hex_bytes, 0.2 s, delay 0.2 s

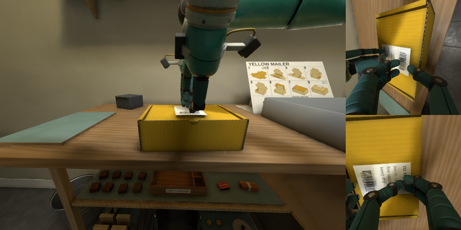R 47 72 362, -1 100 3, -3 -3 100, 0, tips 0 -8 143, 12 8 144, -12 9 144. L 44 49 262, -1 82 57, 1 57 -82, 15, tips 0 17 145, 12 -15 147, -12 -15 147. Base. Head 0 17. Camera 169, 0 30 96, 100 0 0

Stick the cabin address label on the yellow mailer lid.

800800800800800800F178007DB80C80081780D80080B80C800800800800800800DFE800800800800800800800800800800800800800800
